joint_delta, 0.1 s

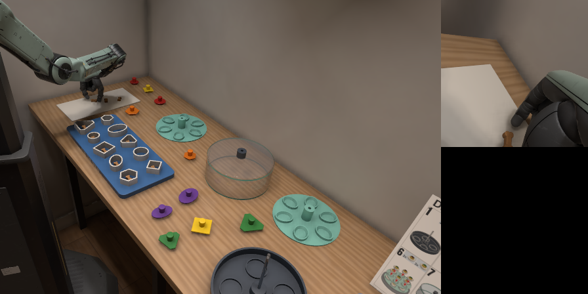R joints 40 33 54 37 -92 -97, 585 -268 30, 0 1 -100, 55 83 1, 24, tips 19 26 149, 20 86 150, 8 52 89, -13 48 79. Torso joints 774. Base. Camera -919 -326 812, 75 -31 -58, -31 -95 10

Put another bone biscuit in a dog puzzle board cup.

R500498504500500501501t500499500i500500500m500500500r500500500 B500500500
